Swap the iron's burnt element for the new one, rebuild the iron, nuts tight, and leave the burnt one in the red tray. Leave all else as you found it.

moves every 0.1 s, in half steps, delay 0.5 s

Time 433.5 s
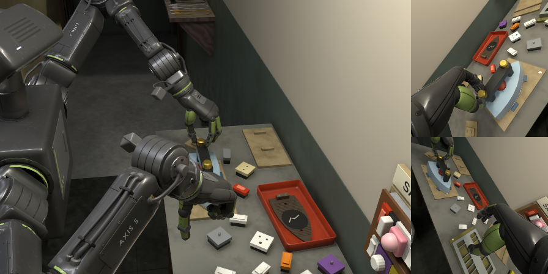C533 R503643398500600500572500569068t515505625i524588626m506588626r490540566l479539559e445626326 L503663497501600500403501526019t515473625i524439627m506438626r490460566l478461560e432591561

L499498503500552500500t499485496i498510497m499506498r500500497l501500498
L498500501500552500500t499484495i497511496m500506497l500500498
L498500501500552500500t498485495r500500497l500500498
L498498501500552500500t497483495i497512496l500500498
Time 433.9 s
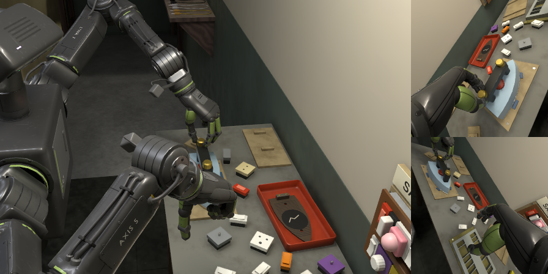C533 R503643398500600500572500569068t515505625i524588626m506588626r490540566l479539559e445627326 L503663497502600500411501545016t516471625i524440626m507439625r490460564l479461558e433602568

L498498501500552500500i498513496r500499497l500499498
L496500502500542500500t494483494i498514495l500499498
L496500500499530498500t492483494r500499498l500499498
L496498500500516500500
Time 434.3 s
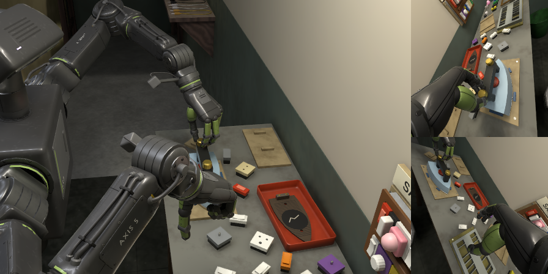C533 R503643398500600500572499569068t515505625i524588626m506588626r490540566l479539559e445627326 L503663497501600500431501572015t518470625i525439626m506441625r490460561l479461555e434608571

hold
L496498502500502500500t490483494r499499499l500499499
hold
Lt492487496i498511497m500503499
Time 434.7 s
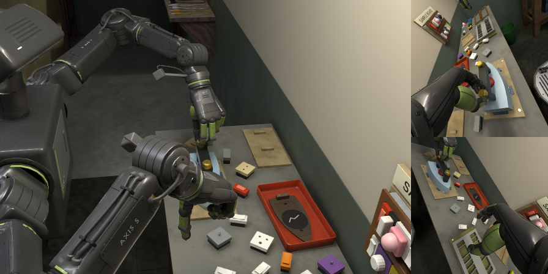C533 R503643398500600500572500569068t515505625i524588626m506588626r490540566l479539559e445627326 L503664497501600499462501593014t521469624i524438627m506441624r490459558l479460552e439616571

Lt502496499i499504499m500501500r501500500
L497496499t507502500i500499500m500499500r501501501l500501501
Lt507504500i500497500m500497500
L496492500t505505500i500496499m500494500
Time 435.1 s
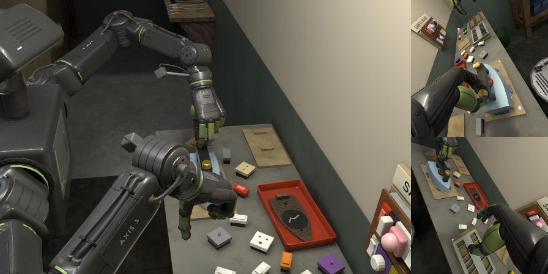C533 R503643398500600500572500569068t515505625i524588626m506588626r490540566l479539559e445627326 L503664497501600499466501594015t520469624i524438626m506441624r490459556l478459551e439616571

L496484502t500509500i499489499m500488500r499500503l500500502
L498474505500498500500t496506500i499492499r500501503l501501505e493484499
L494464516500492500500t496503500r499499505
L489456529500484500500t497500500m500498501r500500505l500500503
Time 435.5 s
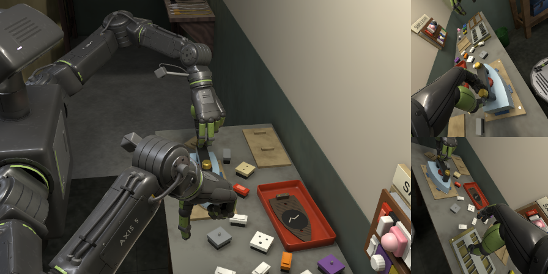C533 R503643398500600500572500569068t515505625i524588626m506588626r490540566l479539559e445627326 L503663497501600499467501594018t517472624i525437627m506440625r491459557l478459551e440616571

L480462550500474500500t498499500i500501500r500500504l500500502
L471472569500464500500r500501503l500500502
L466478582500456500500r500500502e416506537
L465480590500452500500
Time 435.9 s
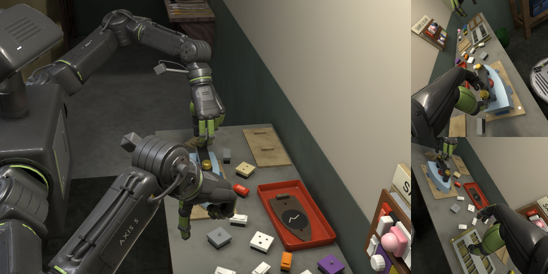C533 R503643398500600500572500569068t515505625i524588626m506588626r490540566l479539559e445626326 L502659498501600499465501594036t518479624i524427626m506429625r490460560l478460555e438614571

L465478590500450500500l501500501
L467478589500450500500
L467480589503452501500l500501501
L468480586503452501500
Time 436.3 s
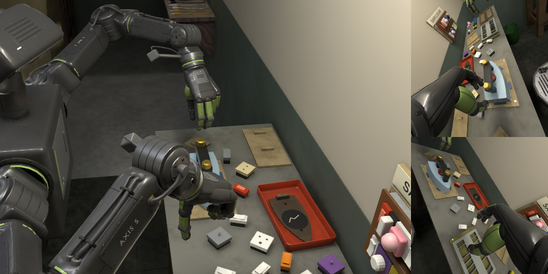C533 R503643398500600500572500569068t515505625i524588626m506588626r490540566l479539559e445627326 L498652510501600499445501584035t515478624i524428626m506428625r490460565l478460558e423614578

L473482573501458502500
L478486560501468502500
L485490541501478502500l501500500
L492492526502486499500
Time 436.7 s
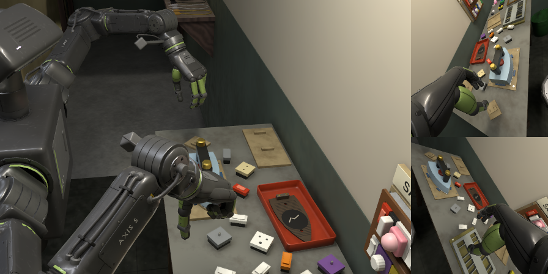C533 R503643398500600500572500569068t515505625i524588626m506588626r490540566l479539559e445627326 L490648530502600499418502557035t515478624i524428626m506428625r490460566l479460559e406621584

L497494512502492499500
hold
hold
hold
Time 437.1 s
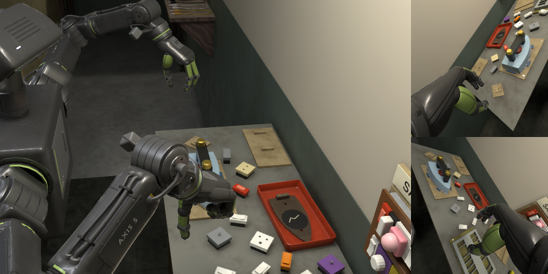C533 R503643398500600500572500569068t515505625i524588626m506588626r490540566l479539559e445627326 L484645544501600499406501534035t515478624i524428626m506428625r490460566l478461560e399627585

hold
hold
hold
hold
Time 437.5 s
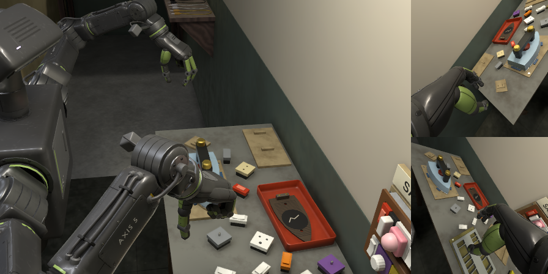C533 R503643398500600500572500569068t515505625i524588626m506588626r490540566l479539559e445626326 L483644548501600499404501526035t515478624i524428626m506428625r490460566l479461560e397628585

hold
hold
hold
hold
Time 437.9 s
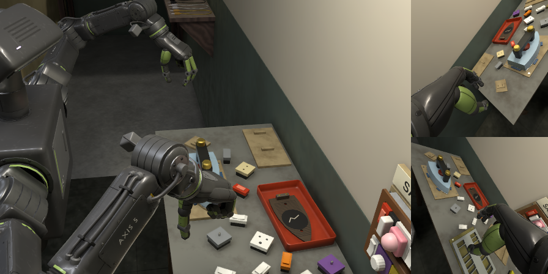C533 R503643398500600500572500569068t515505625i524588626m506588626r490540566l479539559e445626326 L483644548501600500404501527035t515478624i524428626m506428625r490460566l479461560e397628585

hold
hold
hold
hold
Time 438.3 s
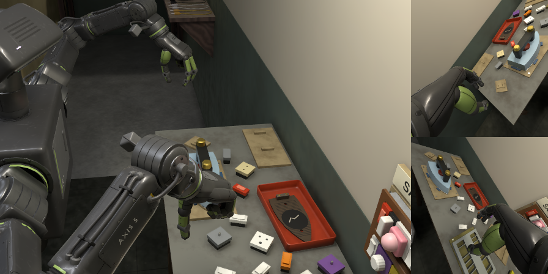C533 R503643398500600500572500569068t515505625i524588626m506588626r490540566l479539559e445626326 L483644548501600500404501527035t515478624i524428626m506428625r490460566l479461560e397628585

done
